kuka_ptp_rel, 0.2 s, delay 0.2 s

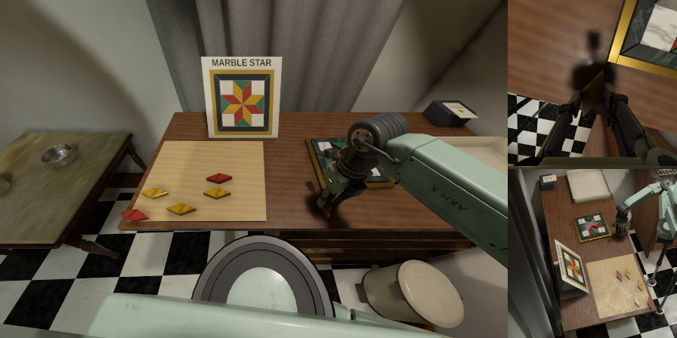R joints 108 107 -77 136 -69 86 8, 485 -187 857, 0 0 -100, 37 -93 0, 34. Torso joints 581. Base. Camera 231 7 1303, 61 6 -79, 10 -100 0

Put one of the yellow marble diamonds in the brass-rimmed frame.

GRIP(1.3)
